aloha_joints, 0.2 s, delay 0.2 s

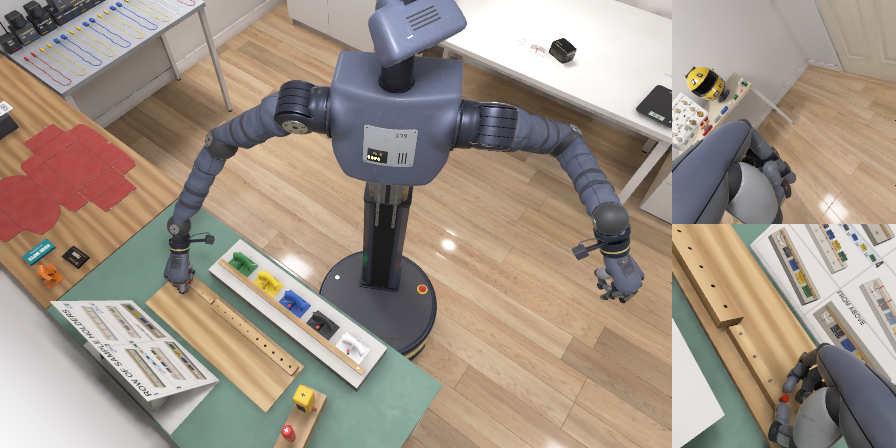R joints -17 51 -11 49 135 -24 -87, 294 -612 17, 1 0 -100, 100 -2 1, 4, tips 17 33 106, 18 61 108, 6 43 74, -10 40 66, -22 39 59. L joints -44 42 53 125 40 -75 35, 301 566 343, 1 0 -100, -75 -67 0, 0, tips 21 -44 80, 18 -47 124, 6 -44 74, -10 -40 66, -22 -38 60. Torso joints 941. Base. Camera 897 37 1444, -53 -12 -84, -17 98 -3
[-0.771, 0.731, 0.917, 2.178, 0.699, -1.306, 0.619, 0.00, 0.021, -0.044, 0.080, 0.018, -0.047, 0.124, 0.006, -0.044, 0.074, -0.010, -0.040, 0.066, -0.022, -0.038, 0.060, -0.292, 0.896, -0.188, 0.856, 2.358, -0.426, -1.521, 0.04, 0.017, 0.033, 0.106, 0.018, 0.061, 0.108, 0.006, 0.043, 0.074, -0.010, 0.040, 0.066, -0.022, 0.039, 0.059, 0.941, 0.000, 0.000, 0.000]

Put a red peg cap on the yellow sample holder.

[-0.771, 0.731, 0.917, 2.178, 0.699, -1.306, 0.619, 0.00, 0.022, -0.044, 0.080, 0.017, -0.049, 0.125, 0.006, -0.043, 0.074, -0.010, -0.040, 0.067, -0.023, -0.039, 0.060, -0.293, 0.897, -0.188, 0.857, 2.359, -0.425, -1.521, 0.00, 0.017, 0.037, 0.107, 0.019, 0.055, 0.108, 0.006, 0.043, 0.074, -0.010, 0.040, 0.066, -0.021, 0.039, 0.059, 0.941, 0.000, 0.000, 0.000]
